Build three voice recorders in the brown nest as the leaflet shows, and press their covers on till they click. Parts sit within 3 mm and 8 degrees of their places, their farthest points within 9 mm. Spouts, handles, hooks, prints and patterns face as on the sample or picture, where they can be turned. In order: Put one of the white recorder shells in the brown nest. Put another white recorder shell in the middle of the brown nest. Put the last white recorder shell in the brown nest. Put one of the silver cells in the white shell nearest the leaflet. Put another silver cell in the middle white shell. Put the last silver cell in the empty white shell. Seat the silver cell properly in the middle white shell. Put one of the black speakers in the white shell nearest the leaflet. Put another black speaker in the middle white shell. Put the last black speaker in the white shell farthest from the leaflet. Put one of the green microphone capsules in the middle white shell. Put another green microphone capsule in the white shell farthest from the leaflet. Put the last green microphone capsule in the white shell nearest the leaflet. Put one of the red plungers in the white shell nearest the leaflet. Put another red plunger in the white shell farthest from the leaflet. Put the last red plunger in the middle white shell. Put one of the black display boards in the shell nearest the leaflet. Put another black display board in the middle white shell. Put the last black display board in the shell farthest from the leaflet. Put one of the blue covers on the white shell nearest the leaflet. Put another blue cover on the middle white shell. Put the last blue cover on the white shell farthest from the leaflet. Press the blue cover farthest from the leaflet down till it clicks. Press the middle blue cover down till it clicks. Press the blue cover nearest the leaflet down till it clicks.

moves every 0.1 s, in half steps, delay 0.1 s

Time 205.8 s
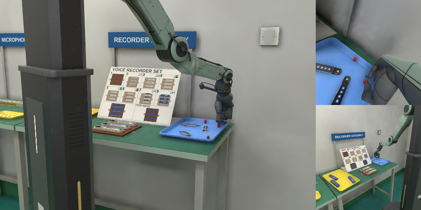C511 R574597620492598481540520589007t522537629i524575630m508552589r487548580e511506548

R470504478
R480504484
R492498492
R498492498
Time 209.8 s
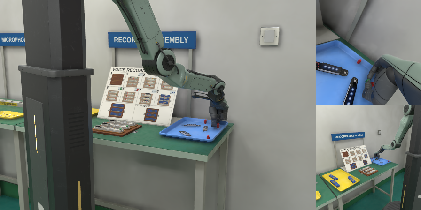C511 R570601622502600505541495591000t522542628i525568631m508552585r487548576e499518536

Rm500500497
Rm500501498r500501498
R500494500
R498482500
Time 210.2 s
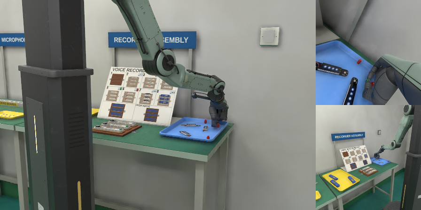C511 R570601622502600505541495591000t522542629i524568631m508552581r487549572e499518536

R492464498
R480450494
R452454485
R426466479
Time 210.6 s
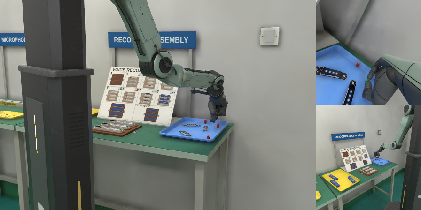C511 R568593621502600505541494591000t522542629i524568631m508553580r487550572e495520533

R404484473
R390496469
R382502470
R380502474t500503499i501497499r500501499
